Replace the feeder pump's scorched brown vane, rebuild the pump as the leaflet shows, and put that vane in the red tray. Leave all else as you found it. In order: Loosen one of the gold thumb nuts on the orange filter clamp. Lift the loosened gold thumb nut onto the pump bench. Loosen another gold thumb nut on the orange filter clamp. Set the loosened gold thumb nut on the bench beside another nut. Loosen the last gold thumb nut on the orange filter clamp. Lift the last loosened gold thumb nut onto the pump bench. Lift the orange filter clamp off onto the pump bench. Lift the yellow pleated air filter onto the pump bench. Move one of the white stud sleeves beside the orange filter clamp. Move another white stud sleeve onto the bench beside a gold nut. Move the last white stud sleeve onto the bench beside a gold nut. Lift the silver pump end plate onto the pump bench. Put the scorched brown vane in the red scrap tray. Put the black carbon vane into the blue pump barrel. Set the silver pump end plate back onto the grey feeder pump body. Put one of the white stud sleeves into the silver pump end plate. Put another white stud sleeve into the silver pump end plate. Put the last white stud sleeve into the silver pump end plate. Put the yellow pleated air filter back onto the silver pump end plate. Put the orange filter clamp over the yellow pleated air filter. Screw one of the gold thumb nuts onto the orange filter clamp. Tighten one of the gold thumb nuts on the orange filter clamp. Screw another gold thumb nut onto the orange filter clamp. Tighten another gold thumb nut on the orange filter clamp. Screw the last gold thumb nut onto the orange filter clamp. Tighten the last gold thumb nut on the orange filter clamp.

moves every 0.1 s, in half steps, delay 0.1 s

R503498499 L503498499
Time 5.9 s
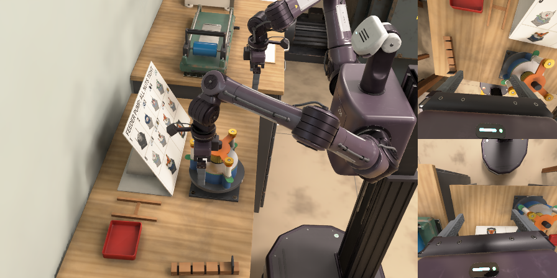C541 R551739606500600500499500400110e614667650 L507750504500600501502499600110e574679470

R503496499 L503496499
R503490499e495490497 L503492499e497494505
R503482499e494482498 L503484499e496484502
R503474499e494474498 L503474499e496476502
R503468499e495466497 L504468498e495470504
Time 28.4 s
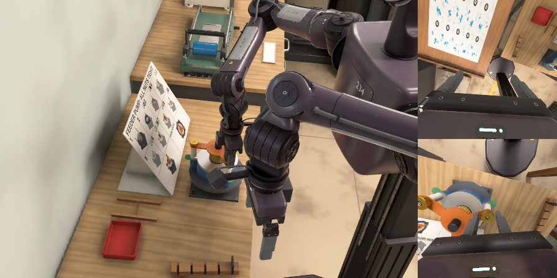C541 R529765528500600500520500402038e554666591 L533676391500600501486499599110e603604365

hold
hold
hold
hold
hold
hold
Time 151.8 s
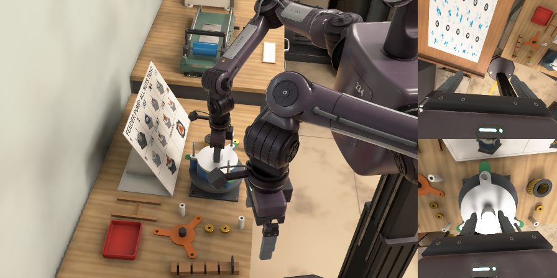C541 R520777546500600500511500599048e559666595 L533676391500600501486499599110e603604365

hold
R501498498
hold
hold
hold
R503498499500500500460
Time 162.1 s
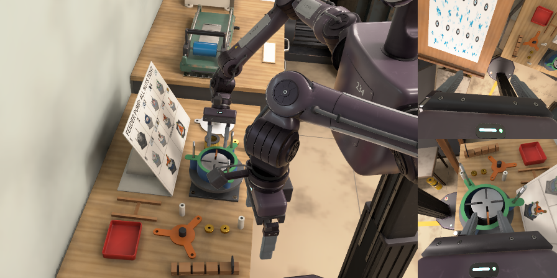C541 R520776556493577436401500511044e575662604 L533676391500600501486499599110e603604365

R502508501
hold
R503498499
hold
hold
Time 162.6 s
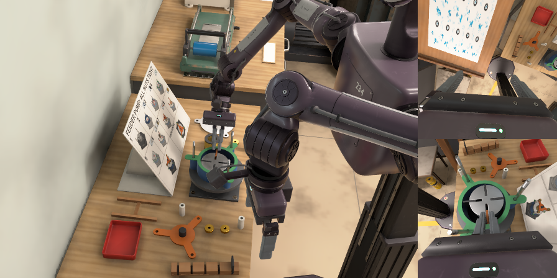C541 R520779557493577436401500511008e574664603 L533676391500600501486500599110e603604365

hold
hold
R501504498499498502500
R503510499
R503510499
R503508499
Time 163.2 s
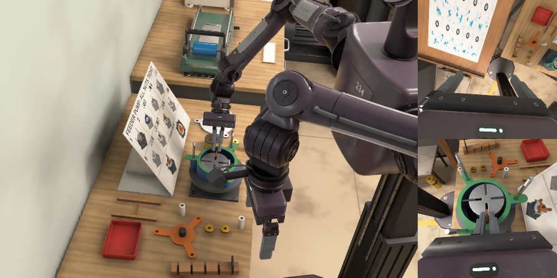C541 R520781557493576436401500510008e573665602 L533676391500600501486500599110e603604365

hold
hold
R503500499
hold
R501498498502500501491
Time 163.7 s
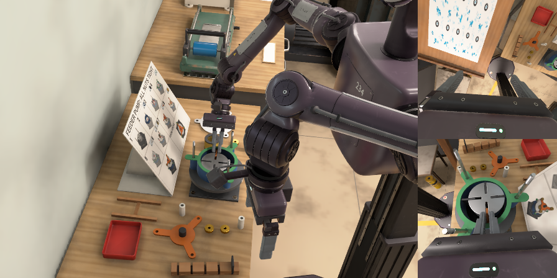C541 R520782557493576436401500511008e573665602 L533676391500600501486500599110e603604365

hold
R503498499500500500500
hold
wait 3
R502498497
hold
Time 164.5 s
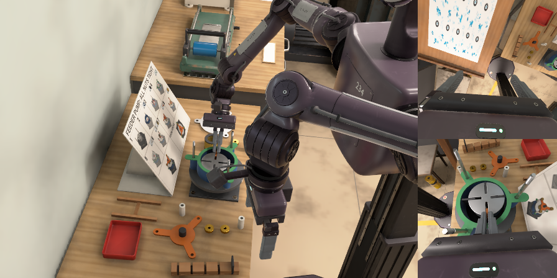C541 R520782557493576436401500511003e573665602 L533676391500600501486500599110e603604365

R501496496
R501494496
R502492497
R502488497
R502480497
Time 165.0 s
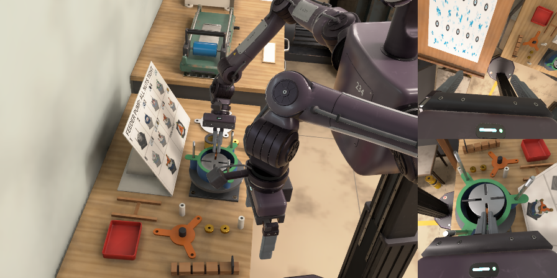C541 R520781556493576436401500511003e573665602 L533676391500600501486500599110e603604365

R502470497
R501458498
R503452499
R504460498
R502474497
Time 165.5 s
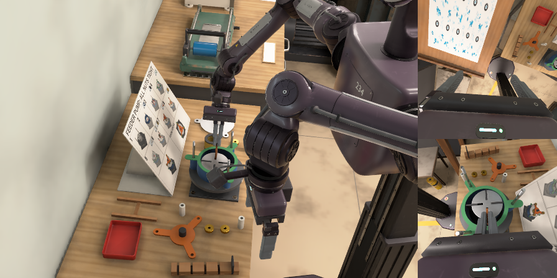C541 R520772556493577436401499511003e578660604 L533676391500600501486500599110e603604365

R501486498
hold
hold
hold
hold
